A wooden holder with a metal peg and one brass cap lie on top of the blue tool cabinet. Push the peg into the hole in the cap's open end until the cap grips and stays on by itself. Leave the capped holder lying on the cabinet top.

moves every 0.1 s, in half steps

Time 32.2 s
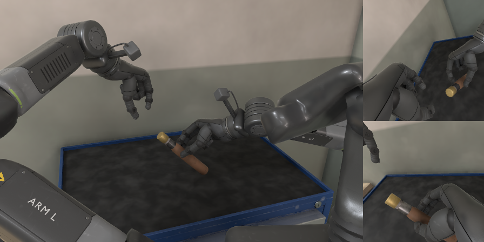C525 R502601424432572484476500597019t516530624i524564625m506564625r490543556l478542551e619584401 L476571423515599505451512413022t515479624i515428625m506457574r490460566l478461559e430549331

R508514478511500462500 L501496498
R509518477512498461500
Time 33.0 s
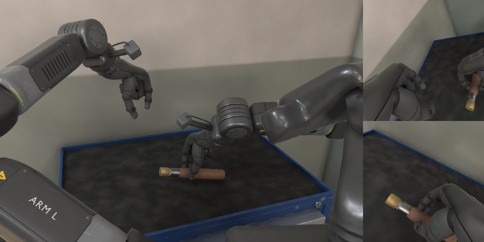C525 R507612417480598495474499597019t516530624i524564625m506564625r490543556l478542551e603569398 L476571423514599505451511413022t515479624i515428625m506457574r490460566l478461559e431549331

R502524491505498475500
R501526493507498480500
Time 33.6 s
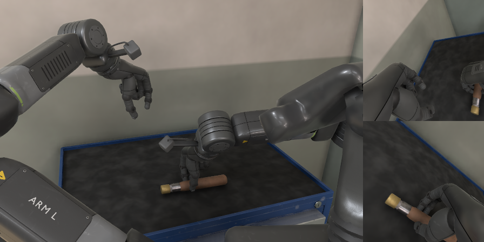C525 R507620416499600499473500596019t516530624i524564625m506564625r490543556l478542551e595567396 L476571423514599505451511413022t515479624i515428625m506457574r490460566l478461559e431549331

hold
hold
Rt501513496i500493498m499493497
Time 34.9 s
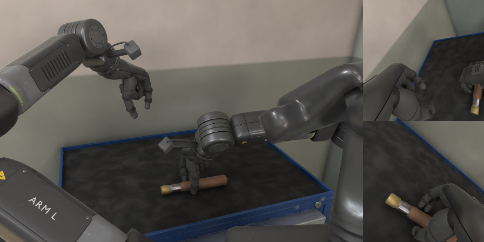C525 R507620416499600500473500596037t515521624i524573626m506573625r490541562l478540555e594567396 L476571423514599505451511413022t515479624i515428625m506457574r490460566l478461559e431549331

R503470497t500495500i500505500m500506500r500500502
R508452496m500505500l500500502
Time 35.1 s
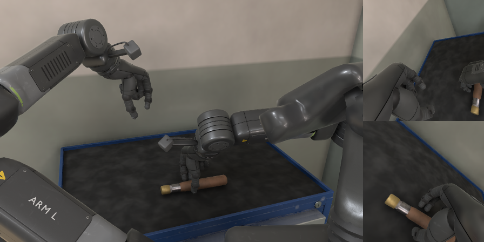C525 R507618416499600500473500596043t515518624i524576626m506576625r490541563l479540556e595566396 L476571423514599505451511413022t515479624i515428625m506457574r490460566l478461559e431549331

R515444495t500493500i500506500m500506500r500500502l500500502
R528438489r500500502
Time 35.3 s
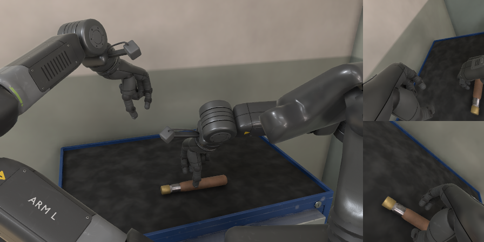C525 R509613415499600500473500596048t515515624i524579626m506579625r490541564l478540558e596564395 L476571423514599505451511413022t515479624i515428625m506457574r490460566l478461559e431549331

R538430483l500500502
R542432481
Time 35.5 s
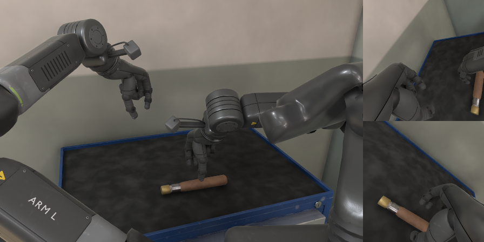C525 R512606414499600500473500596055t515512624i524582626m506582625r490541565l478540559e599560394 L476571423514599505451511413022t515479624i515428625m506457574r490460566l478461559e431549331

R540440484r500500501
R532454488l501500500
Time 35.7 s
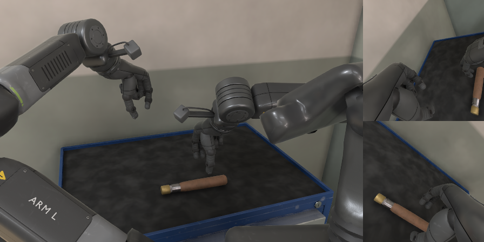C525 R516600412499600500473500596055t515511624i524582626m506582625r490541565l478540559e603557393 L476571423514599505451511413022t515479624i515428625m506457574r490460566l478461559e431549331

R521468491
R512480495
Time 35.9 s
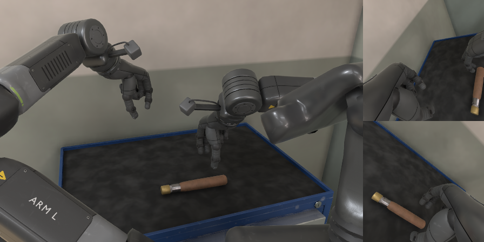C525 R518596412499600500473500596056t515511624i524582626m506582625r490541566l479540559e605556392 L476571423514599505451511413022t515479624i515428625m506457574r490460566l478461559e431549331

hold
hold
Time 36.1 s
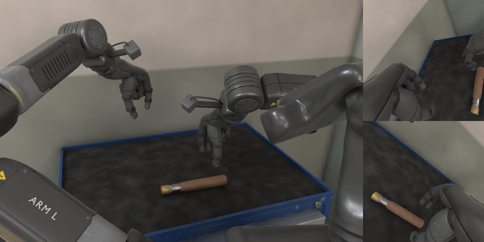C525 R519595411499600500473500596056t515511624i524582626m506582625r490541566l479540559e605555392 L476571423514599505451511413022t515479624i515428625m506457574r490460566l478461559e431549331

hold
R503498497
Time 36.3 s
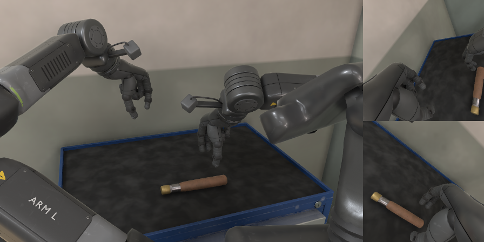C525 R519595412499600500473500596056t515511624i524582626m506582625r490541566l479540559e605555392 L476571423514599505452511413022t515479624i515428625m506457574r490460566l478461559e431549331

hold
hold
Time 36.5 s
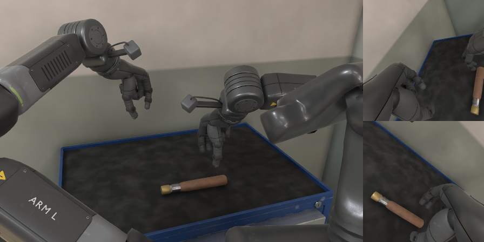C525 R519595411499600500473500596056t515511624i524582626m506582625r490541566l479540559e605555392 L476571423514599505451511413022t515479624i515428625m506457574r490460566l478461559e431549331

hold
hold
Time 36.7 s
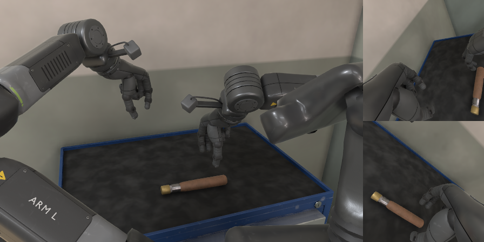C525 R519595411499600500473500596056t515511624i524582626m506582625r490541566l479540559e605555392 L476571423514599505451511413022t515479624i515428625m506457574r490460566l478461559e431549331

hold
hold
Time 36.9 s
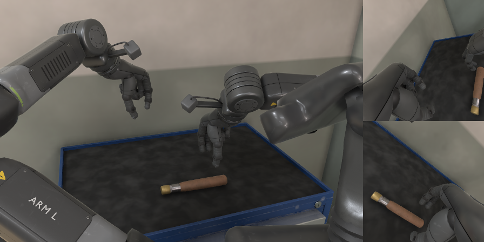C525 R519595411499600500473500596056t515511624i524582626m506582625r490541566l479540559e605555392 L476571423514599505451511413022t515479624i515428625m506457574r490460566l478461559e431549331

done
